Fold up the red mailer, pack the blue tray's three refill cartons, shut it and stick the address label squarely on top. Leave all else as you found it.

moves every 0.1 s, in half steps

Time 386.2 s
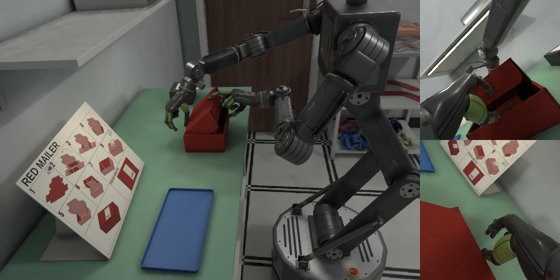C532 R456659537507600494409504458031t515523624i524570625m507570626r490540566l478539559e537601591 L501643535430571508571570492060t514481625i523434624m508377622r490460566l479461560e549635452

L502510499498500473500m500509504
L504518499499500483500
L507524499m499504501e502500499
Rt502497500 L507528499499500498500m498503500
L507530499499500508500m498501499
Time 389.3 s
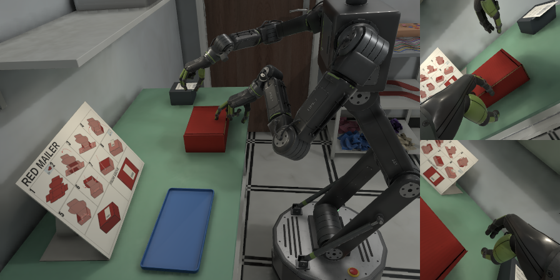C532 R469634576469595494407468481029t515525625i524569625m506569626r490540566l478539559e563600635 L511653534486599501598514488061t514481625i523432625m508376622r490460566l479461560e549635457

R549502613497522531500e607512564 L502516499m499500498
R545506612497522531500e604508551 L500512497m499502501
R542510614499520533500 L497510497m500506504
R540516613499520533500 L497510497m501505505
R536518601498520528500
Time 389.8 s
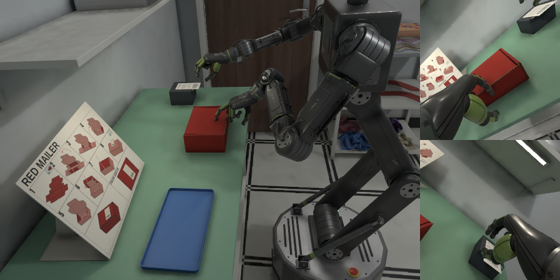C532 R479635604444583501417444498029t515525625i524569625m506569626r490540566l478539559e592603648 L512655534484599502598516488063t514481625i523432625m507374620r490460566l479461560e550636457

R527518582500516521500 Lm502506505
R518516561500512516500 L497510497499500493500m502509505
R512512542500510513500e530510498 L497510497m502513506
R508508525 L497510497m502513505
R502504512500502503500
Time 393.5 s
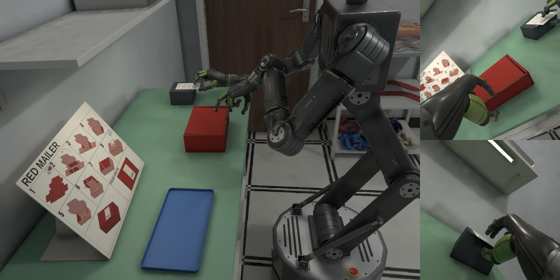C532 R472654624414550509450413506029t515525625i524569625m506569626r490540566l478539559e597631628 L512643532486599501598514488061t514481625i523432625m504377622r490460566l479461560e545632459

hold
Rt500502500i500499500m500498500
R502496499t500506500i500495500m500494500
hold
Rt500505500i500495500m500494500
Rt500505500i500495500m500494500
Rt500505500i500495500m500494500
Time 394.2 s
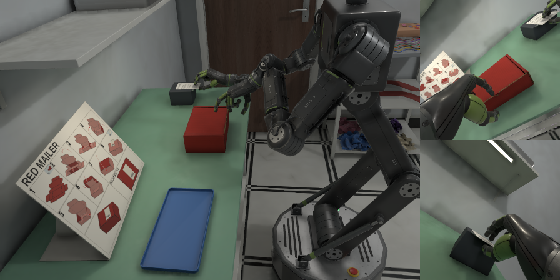C532 R472654624414550509450413506016t515531625i524564625m506562626r490540566l478539559e598631628 L512643532486599501598514488061t514481625i523432625m504377622r490460566l479461560e545632459

Rt500505500i500495500m500494500
Rt500505500i500495500m500494500
Rt500505500i500495500m500494500
Rt500505500i500495500
Rt500506499i500494500m500499499
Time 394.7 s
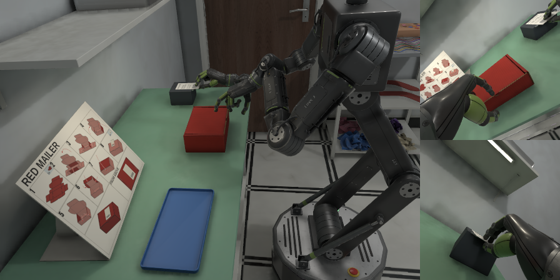C532 R472654624414550509450413506002t515537625i524555626m507554627r490540566l478539559e598631628 L512643532486599501598514488061t514481625i523432625m504377622r490460566l479461560e545632459

Rt500506498i499499499m499496498
Rt500509496i499498498m499493496r500500498l501501499
Rt501513495i498496497m499491496r500500497l501500497
Ri499495498r500500497l501500497
Rr500500497
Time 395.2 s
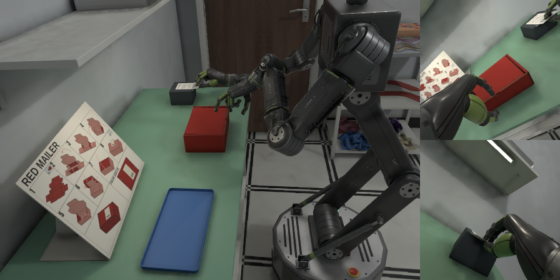C532 R472653624414550510451413506000t515540624i523553625m506554626r490540563l479539557e597631628 L512643532486599501598514488061t514481625i523432625m504377622r490460566l479461560e545632459

Rr500500497l501500498
Rm499491496r500500497l500500498
Rr500500497l500500498
Rr500500497l500500498 L500498497t501502500i501499501m501505502
L482494494499508498500t501498500m502529504
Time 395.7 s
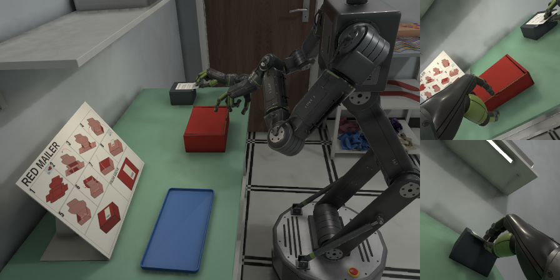C532 R472653624414549510451413506000t515540624i523553625m506554626r490540560l479539554e597631628 L512643532486599501598514488061t515481625i523432625m504377622r490460566l479461560e545632459

Rr500501498l500501498 L453486488498522494500t500498500m502528503
R503496497500500497500 L433480483498530491500
R504488499501500492500 L432478482498534491500t500498500m500511500
R507482499498500488500t501510497r499501499l500501499 L436478483499534493500t500498500m500512500
R510476499498500488500e518518484 L439480484499534493500t500497500m500512500
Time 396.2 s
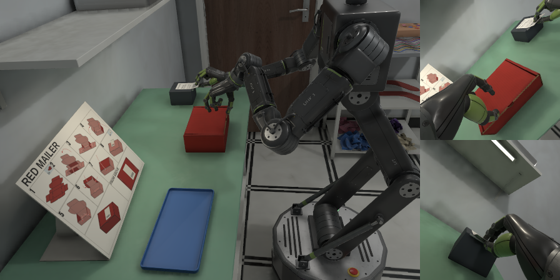C532 R472652624416554509447416506000t515541624i523553625m506553626r490541557l478540551e599632628 L496639529494600501592506462042t515478625i524431626m506412626r490460566l479461560e538624451

R512472498499500490500e515510493 L445482484498534494500m500512500
R510472497499500490500r500502499l500501500e508494509 L447484484499534496500m500512500
R510452497499500490500e501450554 L450486485499532496500m500502500
R517422496500498487500e497404592 L455490484499532496500t501491498i499504499m500501499r500500499l500500499
R526406494498500486500e499384595 L461492485499534498500t500499500i500500499m500505500r500500501l500499500
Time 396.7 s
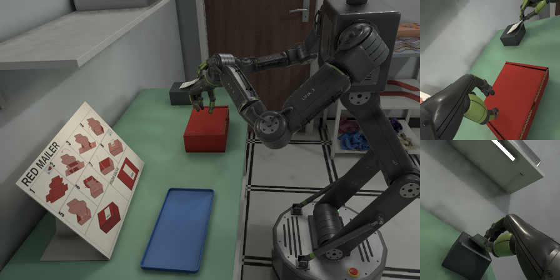C532 R475640624422562509439421506000t515541624i523553625m506551625r490543556l478542551e601623637 L482635525500600500576500435031t515474624i524432625m506424625r490460566l479461559e533616447

R532410486497500487500e500396571 L470494486500534500500t500502500i500499500m500507500r500500501
R533430462 L478494487500534500500
R530456427500500500500 L484498487500534500500
R522478405501500504500 L487500488501534502500l500501500
R517486399500500506500t499510497m500494497 L487502488501534502500
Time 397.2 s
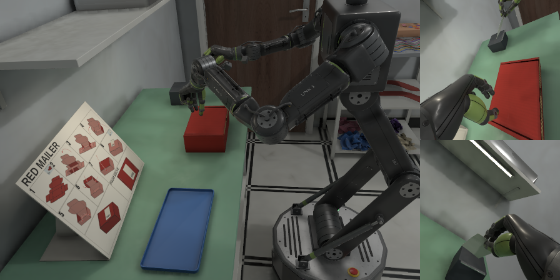C532 R483625611424565508435424507000t515541624i523553625m506551625r490543556l478542551e600612645 L475635523500600500552500414030t515476624i524431625m506431625r490460567l479461560e530611445

R517488399500500506500e470546465 L487504488500534500500
R517490399501500507500e468548459 L491504489500536500500
R515494398501500507500e467556449 L495506491500536500500
R514494399501500507500e467560439 L495508491500534500500
R514496399502500509500e469558432 L496508493500530500500
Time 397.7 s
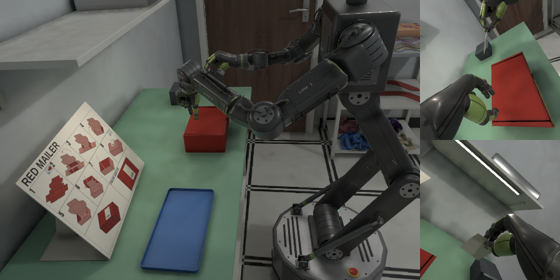C532 R486623584421560509440420507000t515541625i523553625m506551626r490543556l478542551e592626632 L472637520500600500521500402030t515476624i524431625m506431625r490460567l478461560e528608447

R514500399501500510500e472556427 L499506493500524500500
R514504399500500513500e477552423 L502504496500518500500
R512506400502500514500 L502502496500512500500
R511510399501500517500 L502500499
R511512399501500517500e490538417 L502500499500502500500
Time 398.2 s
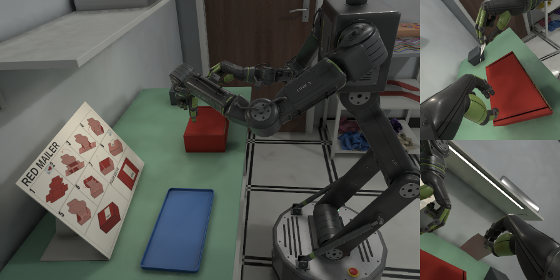C532 R489624557414550510450414506000t515541625i523553625m506551626r490543556l478542551e587640611 L472638519501600500507500400030t515476624i524431625m506431625r490460567l478461560e527607449

R510512413501498517500e489526431
R508510433502498514500e490518448
R507510452501500510500e493510461
R506504466501500507500
R504502480
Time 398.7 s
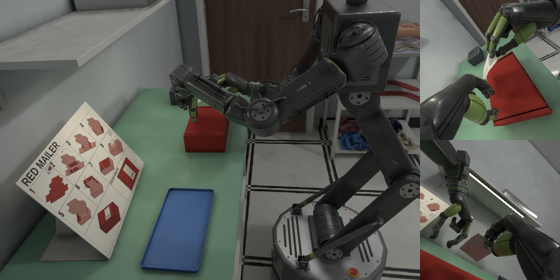C532 R491627540409540510460408505000t515541625i523553625m506551626r490543556l478542551e585644597 L472638519501600500506500400030t515476624i524431625m506431625r490460567l478461560e527607450

R503500495500500503500
R503498500
hold
hold
hold
R501500502
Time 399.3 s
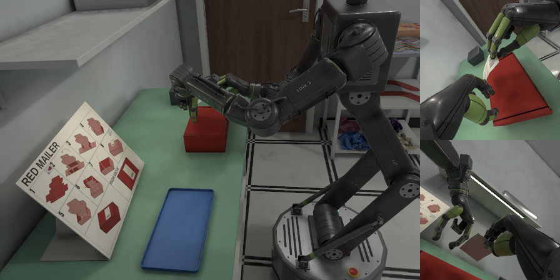C532 R491627539408539510462408505000t515541625i523553625m506551626r490543556l478542551e585645597 L472638519501600500506500400030t515476624i524431625m506431625r490460567l478461560e527607450

R501500504 L503496503
R501500504
hold
L503498500
hold
R503502500503500500500
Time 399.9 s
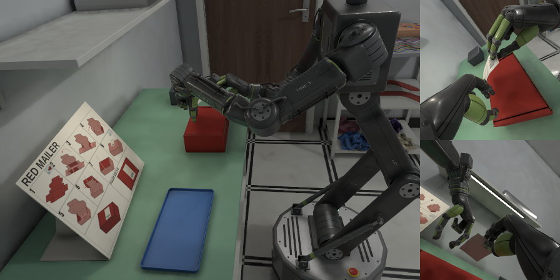C532 R491627539408539510462408505000t515541625i523553625m506551626r490543556l478542551e585645597 L472638519501600500506500400030t515476624i524431625m506431625r490460567l478461560e527607450

R504512499511498501500
R504524499518496503500
R504530499515496505500
R503530500508498504500
R503530500
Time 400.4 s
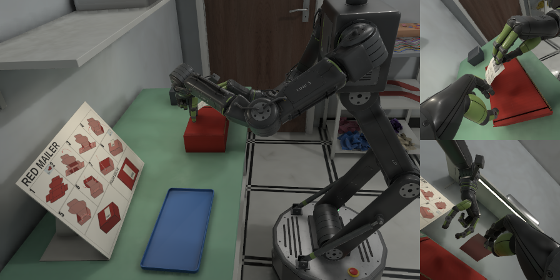C532 R491633539407535512464407494000t515541625i523553625m506551626r490543556l478542551e586644599 L472638519501600500506500400030t515476624i524431625m506431625r490460567l478461560e527607450

R504530499t498510496
R510528499
R514526498 L502496506
R517526499 L505492525
R517526499 L506490545
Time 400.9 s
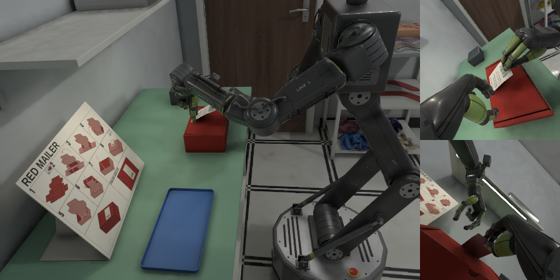C532 R493642538407535512464407494000t515541624i523553625m506551626r490543556l478542551e589645599 L472638521501600500506500400030t515476624i524431625m506431625r490460567l478461560e526607451

R516526500 L507490554
R513526502 L507496554
R510522499 L508502553
R507516499 L510510549
R504506499 L509522542
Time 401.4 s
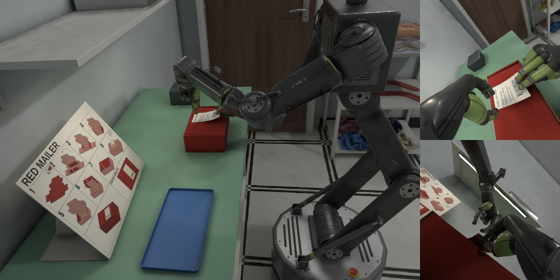C532 R496648538407535512464407494000t515541624i523553625m506551626r490543556l478542551e591646598 L474638535501600500506500400030t515476624i524431625m506431625r490460567l478461560e524607461

L509532535
L508532522
L506528508
L504528502
L503526500
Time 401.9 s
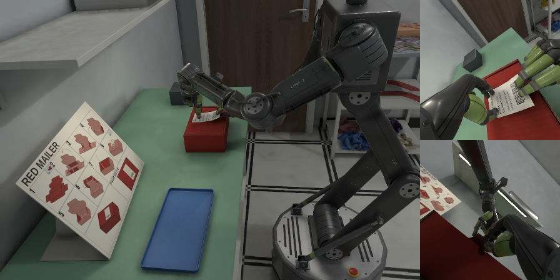C532 R496648538407536512464407494000t515541624i523553625m506551626r490543556l478542551e591646598 L475646541501600500506500400030t515476624i524431625m506431625r490460567l478461560e526610465

L504520502
L506514500
hold
L504510499
Lt501499500i500499500
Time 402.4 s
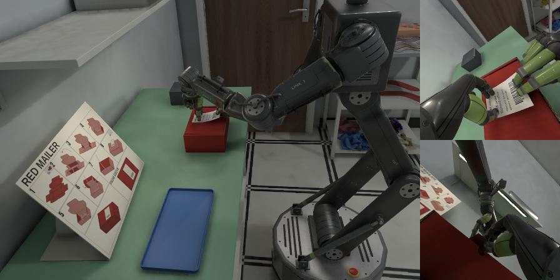C532 R496648538407535512464407494000t515541624i523553625m506551626r490543556l478542551e591646598 L475649541500600500506500400031t515477624i524431625m506431625r490460567l478461560e526611465

Lt501498500
hold
L503512497
L503514497m500499500
Lt501497500
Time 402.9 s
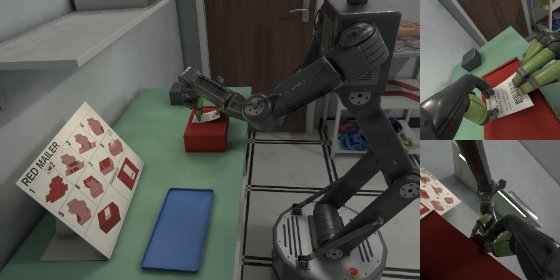C532 R496648538407535512464407494000t515541624i523553625m506551626r490543556l478542551e591646598 L475649541500600500506500400031t515477624i524430625m506431625r490460567l478461560e526611465

L503514497m500499501
L504516499t501497500
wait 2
Rt499507497i499498499m500496498 Lt501496500
R500494500t500502500i500499500m500499500 L503516497
R500492500t500499500i500501500m500501500 L503516497500500500500m500498501
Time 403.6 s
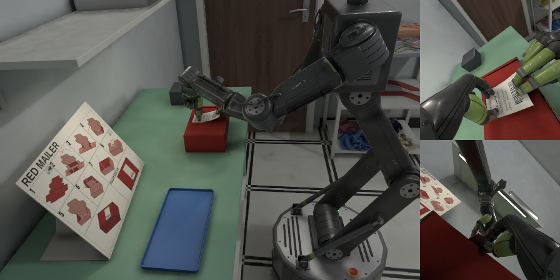C532 R496648538407535512464407494000t515541624i523553625m506552626r490543556l478542551e591646598 L475649541500600500506500400031t515477625i524431625m506431625r490460567l478461560e526611465

R500492500t500497500i500504500m500504500e491498505 Lt501496500
R497492500t500495500i500506500m500507500e491498505
R502492499t500483499i500515500m500516499r500499502l500500503
R519492497t501482499i500512500r500498506l501498505 Lt501496499
R539492496t501485499m500509500r500499504l501497504
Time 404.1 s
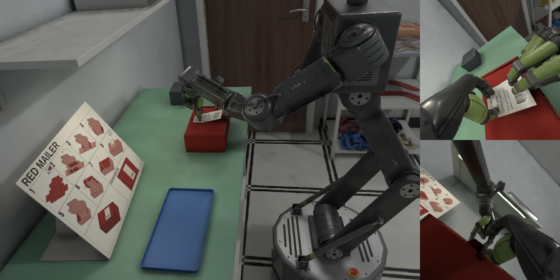C532 R497646538407535512464407494028t516524624i523568625m506567625r490541560l478540555e590646599 L475649541500600500506500400029t518475624i524431625m506431625r490460567l478461560e526611465

R554494493500498497500t500491499i500502501r500497504l501498504
R562500489499498490500t499493499r500498503l500499504 Lt497498500m500498502
R559508489499500483500t499495499r500499503l500500503 Lm500498502
R552518490498500476500 Lt496501501
R536532496498500473500t499496501r500501502 L500516494t497503501m500497502
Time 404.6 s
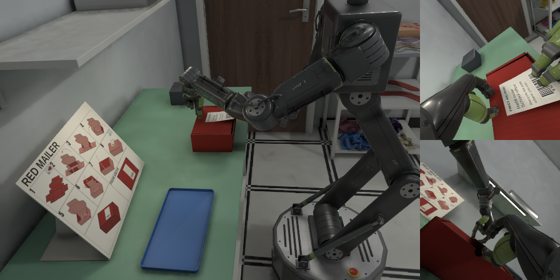C532 R509648536412546512453412495026t515528622i523569626m506569625r490539564l478539559e599647600 L476649542500600501506501400025t518471624i524431625m507432625r490460567l478461560e527612465

R527544495498500473500 Lt496504501
R522554495498500476500t500486503 Lt494505500
R517558496498498479500t500476505r500500501 Lt493506500
R513558497t501466508e507500502
R507554496t502457511e501500502 Lt494506501m500495502
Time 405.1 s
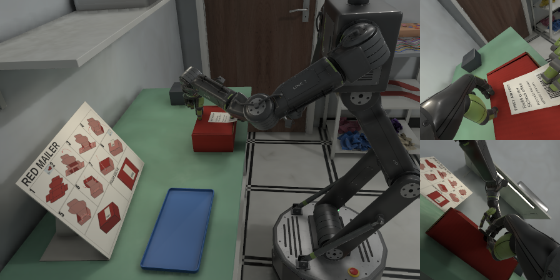C532 R513657535419558510441419496023t515534622i524571626m507572626r490540566l478539559e602648599 L476649542500600501506501400027t515473624i523431625m506432625r490460567l478461560e527612465

R493548504502502493500t501451510
R484536503t500496501i500495499 Lt496506501
R480534504t499513499i500492498m500491498
R480532504t499516499i500489498m499488498 L498516494t497507501m500495501
Ri500487499m499487498 L508518494
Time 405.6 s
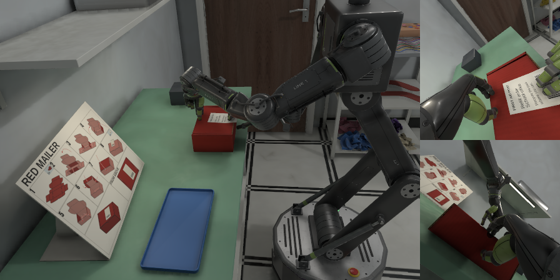C532 R511658535418557510443418497040t515522625i524577625m506577626r490540566l478539559e601648599 L476649541499600501506501400028t513474624i524430625m506431625r490460567l478461560e527612465

Ri500486499m499486498 L520518493t498507501
R491530505i499485498m500485497 L529518491t500508501
Rt500501500i499484498m500484497 L532518491t504507501
Ri499483497m500484497 L533516493t505506501
Ri498483497m499483497 L533516493t506501501i500501500
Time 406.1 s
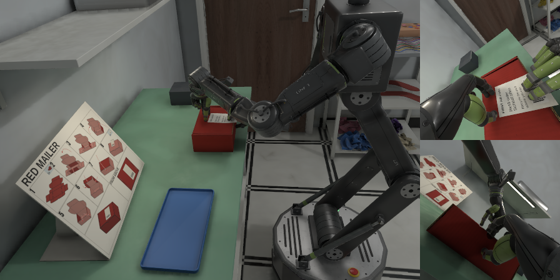C532 R510658536418556510443418497035t515524624i525574626m507574626r490540566l478539559e601648599 L483649540498600501506501400035t510480624i523430625m506428625r490460567l478461560e529615460

Ri498483497m499483496 L532516494t506492499i500503499m500503499r500500499l501500499
Ri498483497m499483496 L536516496t506485497i500507498m500507498r500500497l501500497
Rt500503500i499493499m500493499 L544516497t507480496i501511498m500510497
Rt501508498i499495499m500495499r500501498l501500499 L553516497m500506498r500500497l501500497
Ri499496499m500496499r500500497l501500497 L553516497t502494498r500500497l501499497
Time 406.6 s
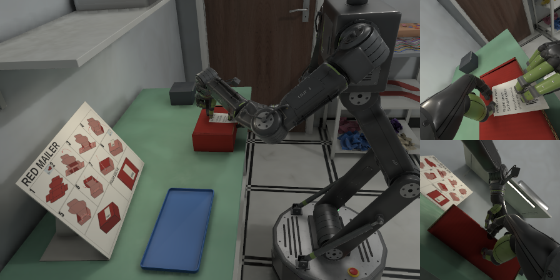C532 R511658535418557510442418497035t515525624i524575626m506575625r490540565l479539559e601648599 L488649539496600502510502401014t515459620i517425626m505436623r490460563l479461556e532618456

Rr500500497 L550516497t500515503i506506499m501495502r500500502l500500503
Ri500492499r500500497l500500497 Lt500517504i507508499r500499503l499499503
Rt500509499l500501498 L530516498i508512498r500499503l500500503
R479530510 Li508516498
Rr500501498l500501499 Lt500504501i508519497r500500501
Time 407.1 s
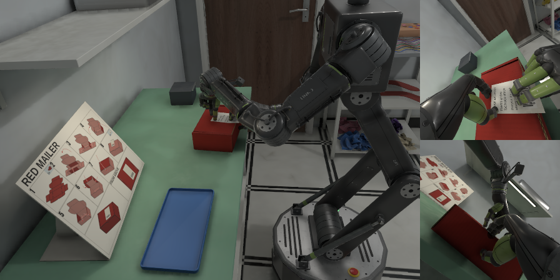C532 R512658535419558510441419497041t517521624i523577625m506578626r490540561l479540555e602648598 L490649539496600502511502401033t515473623i518420626m506430625r490459566l479461559e533619454

R481528511 Li507521497l500500501
R487522509503500497500 L518510500498508494500t500504501i507522496
R492512506502500499500 L512504498497504497500t499504501i506524495
R495504504 L506502498499502498500t498504501i505525495
R501498502503500500500 L502498496499504498500i502525494
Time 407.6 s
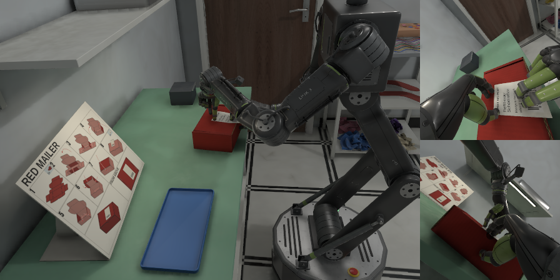C532 R513658534419559509441419498041t518519625i524575625m506576626r490541560l478541554e603648599 L490649540496600502513503401035t516477625i525424626m507431625r490460566l479461560e533619455

R507490502 L502488493499504498500i500525493
R512484498501502502500 L498476488500506500500t499499500i499506498
R512486498498506504500t500506499i499494499 L497474471502514496500t500498499i500488504
R512492498497510505500t499494501i500501501m500502501r500500503l500499502 L501482452503524495500i499485505
R510496497497512505500t499493501 L503490442502520496500i499489503
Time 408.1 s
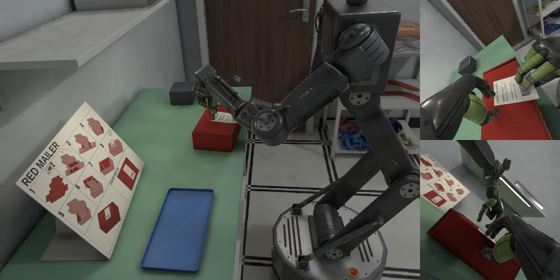C532 R515655534418556513443418502027t515526624i523569625m506569625r490541561l478540555e604649597 L489644532499600503500503400029t515476624i524434625m507431625r490460566l479461560e532617451

R507496496498508504500 L503494461500510497500t500499500
Rr500500502l500500502
hold
Rr500500502
R501498502r500500502l501500502 L501498502
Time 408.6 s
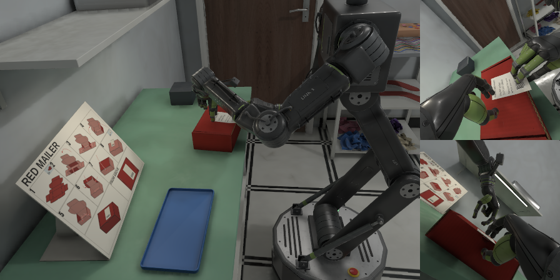C532 R516655534418555515444417503032t515523624i523570626m506570625r490541565l478540558e605649595 L489644529500600503498503400030t515476624i524431625m507431625r490460566l479461560e532616448

hold
hold
hold
L503498500
Rr500499500
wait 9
R503498500
R503498500500502500500 L503498495
R504498499498502501500 L502498487501502502500
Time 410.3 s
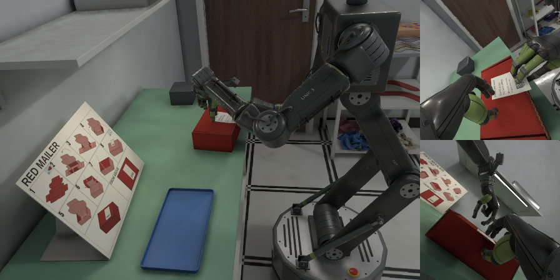C532 R516654534418556515444417504032t515523624i523570626m506570625r490540566l479540559e605649594 L490644528500600503498503400030t515476624i524431625m507431625r490460566l479461560e532616448

R504498499498504501500 L503500485
R506496500500504503500 L503500482
R506496500498508504500 L501504467
R507496499497512505500 L500508453
R509494498497512505500 L500518463
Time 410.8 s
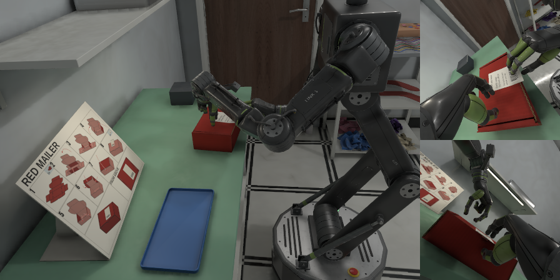C532 R517654534418553519447416508032t515523624i523570626m506570625r490540566l479540559e606650591 L489645521500600504497504400030t515476624i524431625m507431625r490460566l479461560e535617442

R510494497498512507500 L501524483
R509496498498510507500 L502522496
R507496502497508505500 L501516502
L501514502
L503518503
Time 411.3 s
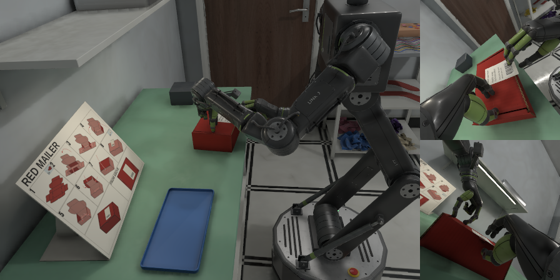C532 R518653534417550524452413514032t515523624i523570626m506570625r490540566l479540559e607651587 L489649518499600504497504400030t515476624i524431625m507431625r490460566l479461560e537618441

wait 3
Lt499500501
hold
R498500501 L503518500
hold
hold
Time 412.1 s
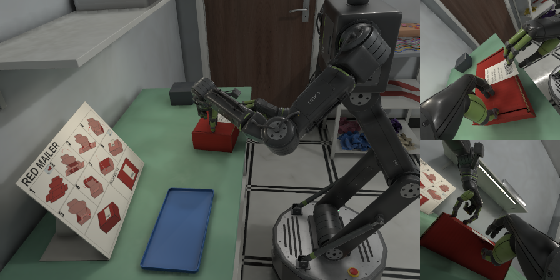C532 R518653534417550524452413514032t515523624i523570626m506570625r490540566l479540559e607651587 L489649518499600503497503400030t515475625i524431625m507431625r490460566l479461560e536618441

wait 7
Lt498500500
hold
Lt498500501
Lt498500501
hold
hold
hold
hold
R496500501500502500500t500505500i500494499m500495500
R493500501
R491500502i500494500m500495500 Lt498500500
R491500502500502500500t500504500i500496500m500495500
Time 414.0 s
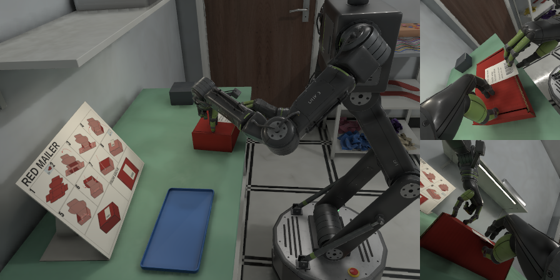C532 R517653534417550525452413515021t515528624i524564625m506565625r490540566l479540559e606651586 L489649518499600503497503400030t515475625i524431625m507431625r490460566l479461560e536618441

R491500502i500496500m500495500
Rt500504500i500495500m500495500
R496500501t500504500i500496500m500495500 Lt498501500
Rt500504500i500495500m500495500
Rt500504500i500495500m500495500
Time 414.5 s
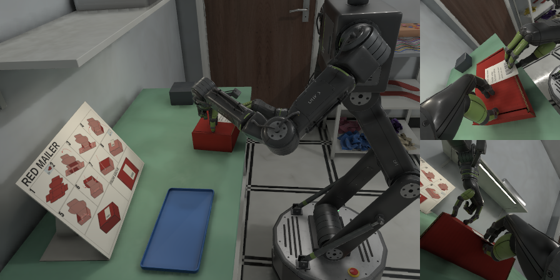C532 R516653534417550526453413515007t515534624i524557625m506557626r490540566l479540559e605651585 L489649518499600503497503400030t515476624i524431625m507431625r490460566l479461560e536618441

Rt500504500i500495500m500495500
Rt500504500i500499500m501500500
Rt500504500
Rt500504500m500501499
Rt500505500
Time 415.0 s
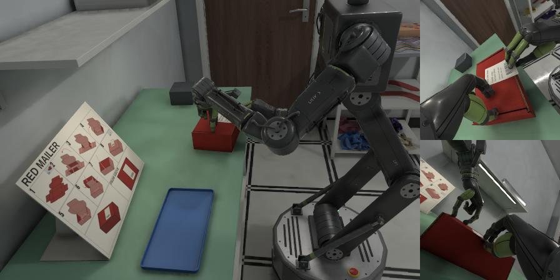C532 R516653534417550526453413515001t515540624i524556626m506556625r490540566l479540559e605651585 L489649518499600503497503400030t515476624i524431625m507431625r490460566l479461560e536618441

Rt500502499i500497499m500497499
Rt500506497i499494498m500495498r500501499l500500499
Rt501511495i498492497m499493497r500500497l500500497
Rt501513495i498492497m499493497
R501500502r500500497l501500497
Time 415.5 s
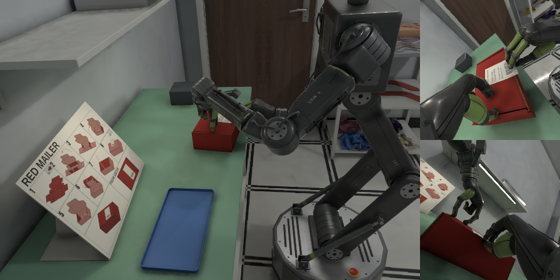C532 R516653534417550526453413515000t515541624i524555625m506555625r491540563l479540557e605651585 L489649518499600503497503400030t515476624i524431625m507431625r490460566l479461560e536618441

Rr500500497
Rl500501498
Rt501511496r499500497l500500498
Rl500500498
Rr500501497l500501498
